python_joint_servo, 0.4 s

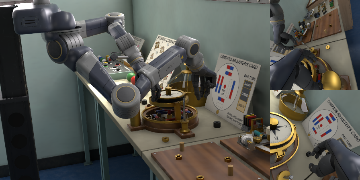R joints 49 60 -56 83 63 -80 -19, 573 -249 151, 0 -1 -100, 81 58 0, 21, tips 15 29 124, 23 65 126, 6 65 125, -10 40 66, -22 39 60. L joints 9 92 -100 101 65 -50 43, 394 -123 138, 0 0 -100, -51 86 0, 67, tips 11 -5 124, 24 -87 125, 7 -87 125, -10 -40 66, -21 -39 60. Torso joints 613. Base. Camera -53 -1599 588, 25 93 -26, 96 -28 -6
right.servo_j([0.857, 1.040, -0.969, 1.449, 1.108, -1.395, -0.324])
right.gripper.move(0.021)
right.move_thumb(0.015, 0.029, 0.124)
right.move_index(0.023, 0.065, 0.126)
right.move_middle(0.006, 0.065, 0.125)
right.move_ring(-0.010, 0.040, 0.066)
right.move_little(-0.022, 0.039, 0.060)
left.servo_j([0.157, 1.614, -1.745, 1.760, 1.142, -0.875, 0.759])
left.gripper.move(0.067)
left.move_thumb(0.011, -0.005, 0.124)
left.move_index(0.024, -0.087, 0.125)
left.move_middle(0.007, -0.087, 0.125)
left.move_ring(-0.010, -0.040, 0.066)
left.move_little(-0.021, -0.039, 0.060)
torso.move(0.613)
base.move(0.000, 0.000, 0.000)

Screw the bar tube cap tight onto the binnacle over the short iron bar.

right.servo_j([0.863, 1.024, -0.977, 1.450, 1.099, -1.384, -0.331])
right.move_little(-0.021, 0.039, 0.060)
left.servo_j([0.061, 1.581, -1.742, 1.715, 1.088, -0.905, 0.820])
left.gripper.move(0.062)
left.move_thumb(0.017, -0.011, 0.124)
torso.move(0.620)
